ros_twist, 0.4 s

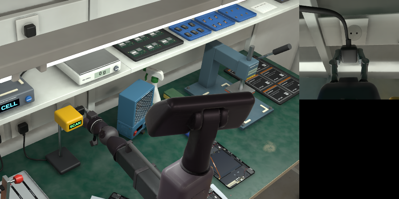R 134 881 174, 4 99 -10, -100 4 0, 35. Camera -630 -229 1260, 58 56 -60, 74 -66 10

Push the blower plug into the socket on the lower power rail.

twist: {linear: {x: 0.000, y: 0.000, z: -0.054}, angular: {x: 0.01, y: 0.00, z: -0.01}}
gripper: {position: 0.000}
